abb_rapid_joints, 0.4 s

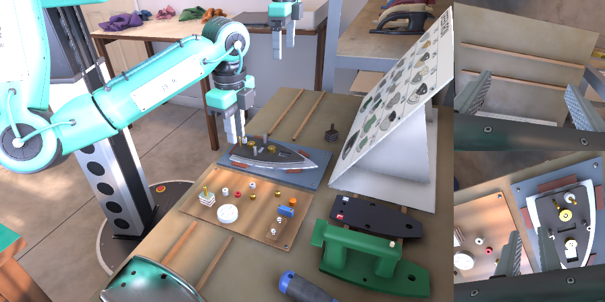R joints 4 30 -25 119 30 -106 62, 415 -242 893, 0 0 -100, 45 90 0, 21. L joints 82 23 -105 102 -101 74 -118, 515 43 987, -1 0 -100, 33 94 0, 91. Torso joints 801. Base. Camera 528 -794 1254, -20 79 -58, 98 17 -11
T_ROB_R: MoveAbsJ [4.1,30.2,-24.9,118.7,30.3,-106.3,62.3], vmax, fine, tool0;
T_ROB_R: g_MoveTo 20.6;
T_ROB_L: MoveAbsJ [81.9,23.4,-105.0,102.1,-101.2,74.1,-118.0], vmax, fine, tool0;
T_ROB_L: g_MoveTo 91.2;
Set_torso [801.2];
Set_base [0.0,0.0,0.0];

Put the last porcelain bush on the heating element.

T_ROB_R: MoveAbsJ [4.4,47.2,-28.0,119.3,43.0,-95.4,23.5], vmax, fine, tool0;
